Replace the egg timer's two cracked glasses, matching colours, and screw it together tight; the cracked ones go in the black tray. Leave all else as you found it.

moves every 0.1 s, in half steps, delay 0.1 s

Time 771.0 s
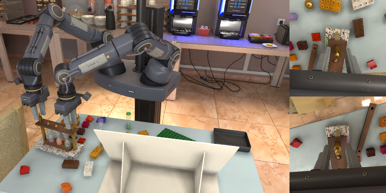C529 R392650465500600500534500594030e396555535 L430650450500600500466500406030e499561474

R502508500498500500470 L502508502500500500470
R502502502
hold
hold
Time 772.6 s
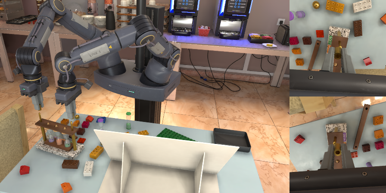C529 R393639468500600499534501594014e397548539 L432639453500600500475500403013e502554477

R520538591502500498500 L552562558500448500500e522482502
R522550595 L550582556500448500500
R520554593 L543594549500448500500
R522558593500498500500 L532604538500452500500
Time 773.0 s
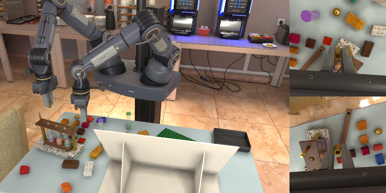C529 R396647487500600500534500594014e395542549 L442653464500600500512500401013e506550478

R520560591 L523606527500458500500
R521560587 L514596516500466500500
R521564587 L509586507500474500500
R521568585 L504570502500486500500
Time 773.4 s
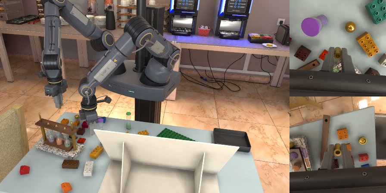C529 R400660505500600500533500594014e394540553 L446674469500600500540500408013e499556477

R520570579e494520477 L502552500
R516572560 L500530500
R510570539 L502516500
R506558519
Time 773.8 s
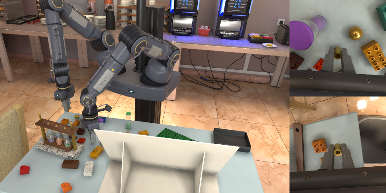C529 R403674519500600500533500594014e394543549 L446684469501600500543500410013e494563476

R503546506 L502500502
R500528500
R500514502
R502504500
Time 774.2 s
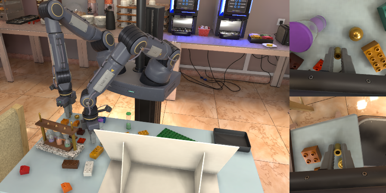C529 R404684521500600500533500594014e395550539 L446685469500600500543500410013e493564476

hold
hold
hold
R500498502500500500516 L502500500500500500516
hold
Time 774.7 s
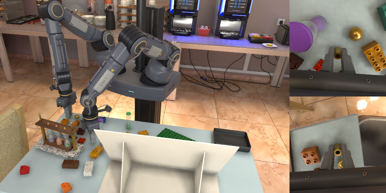C529 R404685521500600500533500594014e396550539 L446685469500600500543500410013e493564476

hold
hold
hold
hold
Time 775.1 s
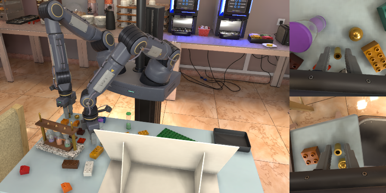C529 R404685521500600500533500594030e395550539 L446685469501600500543500410029e493564476

R502494502 L500488502
R502482502 L500472502
R502472502 L500450502500504502500
R504470500 L500428500500512502500
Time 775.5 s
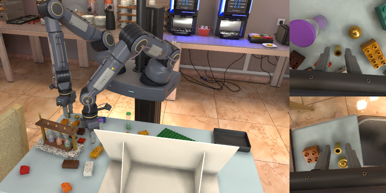C529 R404682521500600500533500594030e395549540 L446681469500600500543500410029e494562476

R502478500 L496408500500522500500e542456505
R502490500 L490396501500532500500
L476394501500538500530
R502498502 L455402503500544500500
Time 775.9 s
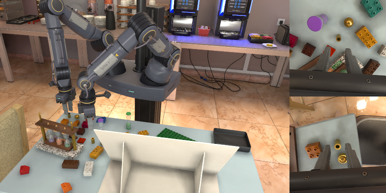C529 R404679521500600500533500594030e394546544 L445664469500600500529500404029e502552478

L431426503500546498500
L410458496500546498500
L406484476500548500500
L419494447500550500500
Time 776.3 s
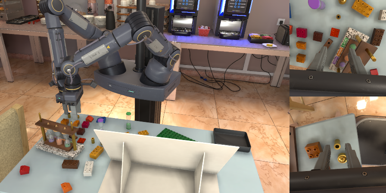C529 R404679521500600500533500594030e394546545 L428648468501600500493500400051e499552480

L449498434500542500500
L474498443500530502500
L492498463498516502500
L502498484498506502500
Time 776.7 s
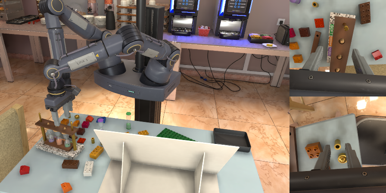C529 R404679521500600500533500594030e395546545 L419648456500600500466501406059e490564478

hold
L502498500
hold
L502506502500500500500
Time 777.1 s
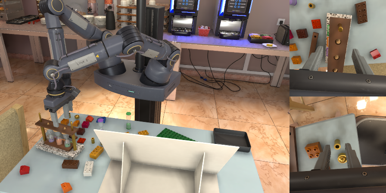C529 R404679521500600500533500594030e395546545 L419648455500600500465500406059e490564478

L502520502
L502532500
L502538500
L502532500
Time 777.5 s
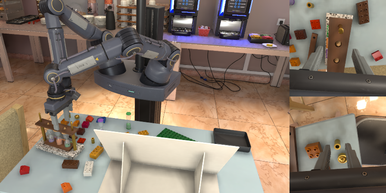C529 R404679521500600500533500594030e395546545 L419653455500600500465500406059e489566477

L502518502
L502508502
hold
hold
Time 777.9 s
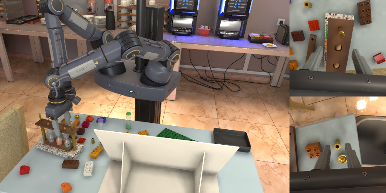C529 R404679521500600500533500594030e395546545 L419657455500600500465500406059e488569477

L502498500500502500460
L502498500500502500460
L502498502500500500460
hold
hold
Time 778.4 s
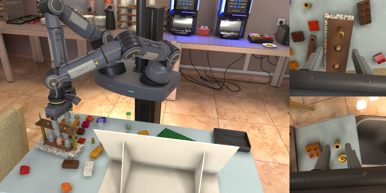C529 R404679521500600500533500594030e395546545 L419657455500600500464500407059e488569477

L502498500500500500460
L502496500500500500490
L502484500500500500490
L502468500500500502490
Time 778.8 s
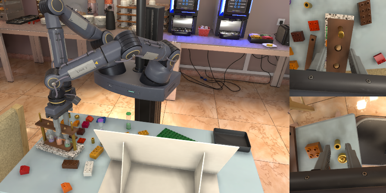C529 R404679521500600500533500594030e395546545 L419657455501600500465500406044e488569477

L500456502
L502450502
L502446502e508484503
R502496498 L506448501
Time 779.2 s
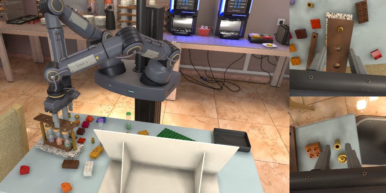C529 R404679521500600500533500594030e395546545 L418649455500600500464500407044e490565478

R507486493 L524452503
R514474483500500502519 L546460507500502500500
R530464463 L577478510500504500500
R545456441 L603494513500506500500
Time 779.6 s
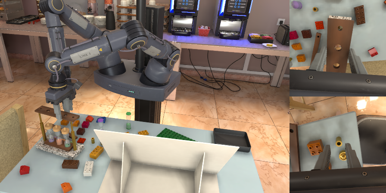C529 R405676519500600500533500594030e395544546 L423639455500600500464500407044e495558478

R539450420500502500500 L615508513502506500500
R524446410 L617514515502506498500
R504446406 L615518515500506498500
R492448409 L613518514500506500500e582472501
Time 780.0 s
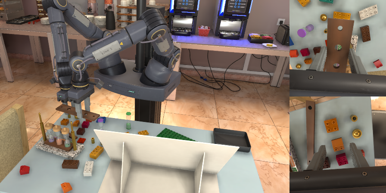C529 R412666504500600500534500594049e399542545 L445640458500600500460500408044e514548477

R480448409498502500500 L613520514500506500500e584476505
R474448409 L613522514500506500500
R472450410 L611522514500506498500
R472454410 L611522514500506498500
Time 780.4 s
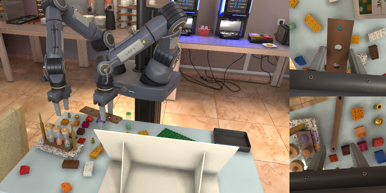C529 R408656484500600500535500594049e398544542 L469645461500600499456499410044e531542479

R469464412500502500500 L613522514
R471476418 L613522516500504500500
R480498445 L609520516502506500500
R489514471 L611522514502506500500
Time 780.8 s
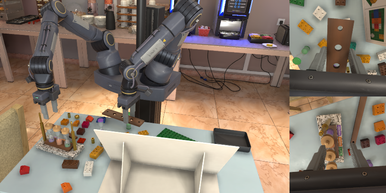C529 R402648466500600501535499594049e399551534 L492650464500600499453499412044e546537484

R495514489 L613522514500506500500
L613522514500506500500
L609524514500506498500
L611528514500504498500
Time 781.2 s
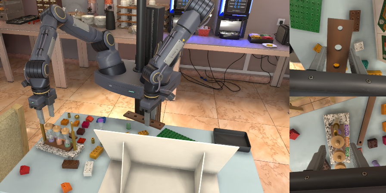C529 R401650462500600500535500594049e399555531 L513654466499600500449500414044e558534492

L609532516500506500500
L607536516498506500500
L599546513498506500500
L591556512500506498500
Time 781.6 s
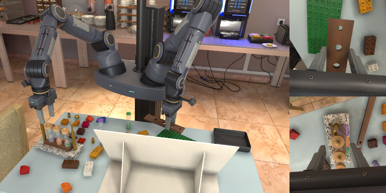C529 R401650462500600500535500594049e399555531 L539662470500600500445500416044e566535496

L569568510500504498500e532546465
L540570506e517552452
L518564504500502500500e500550448
L504548500e487538456
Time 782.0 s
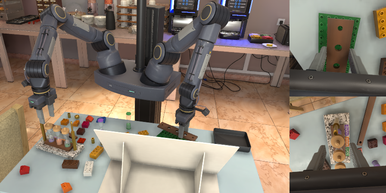C529 R401650462500600500535500594049e399555531 L553676472500600500443500418044e573543490

L500530502e487524470
L498514502e492514483
L500504502
hold
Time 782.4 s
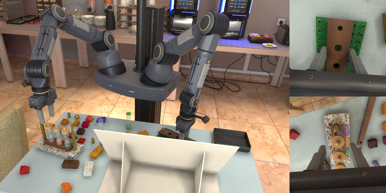C529 R401650462500600500535500594049e399555531 L554683472500600500442500418044e571549484

hold
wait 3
L498498504
hold
hold
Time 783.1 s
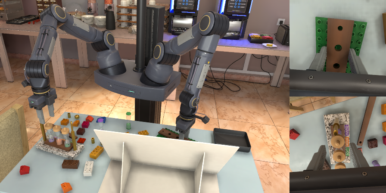C529 R401650462500600500535500594049e399555531 L554684471500600500442500418044e571549483

hold
R498514504 L498500502500500500516
R498530504
R498542502
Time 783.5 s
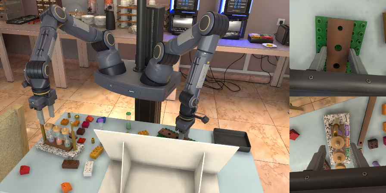C529 R401652462500600500535500594049e399555531 L554684472500600500442500418044e570549483

R500540502
R500528502
R500514504500500500460
R498502502498500500460
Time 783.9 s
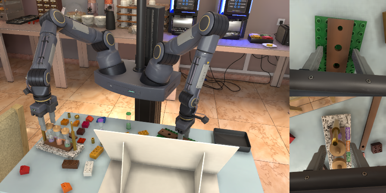C529 R401659462500600500535500594049e399559529 L554684472500600500442500418060e570549483

R498498502498500500460
R500498502 L500498502
R500498502500500500460
R500498502500500500467
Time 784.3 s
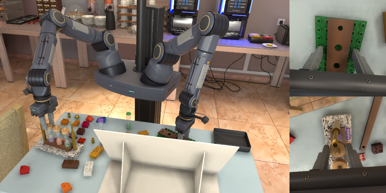C529 R401660462500600500535500594033e398559529 L554684472500600500442500418060e570549483

R500496502 L500496502
R500484502 L500486502
R500468502 L498474502500500502500
R500446502 L484460502501498508500
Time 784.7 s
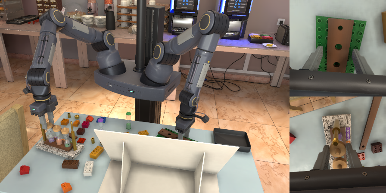C529 R400658462500600500535500594033e398559529 L554682472500600500442500418060e571548484

R502426504 L468452502506494517486
R500404502 L437446501513492530500
R504392502 L412440498518490540500
R518400504500500498500 L394440496521490547500
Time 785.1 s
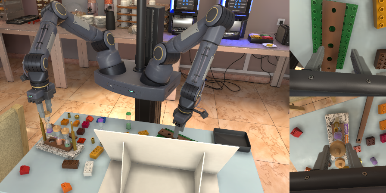C529 R401641462500600499535501594033e400552533 L544672471484599506446497416047e579545493

R538420506499500494500 L384442495523488549500
R569460510495500487500 L382446495525488549500
R597496515494500481500 L382448495525488549500
R611518516492500479500 L382448495525490547500
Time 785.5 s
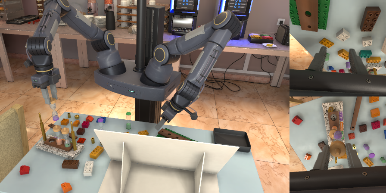C529 R409628463505600498535500594033e403544538 L524661470455588517454494411046e588551496

R617524515492500479500 L384448495527490547500
R617526515492500479500 L392450496527492543500
R619526517492500479500 L406456498524494539500
R615524517490500479500e501508490 L432468499515496528500
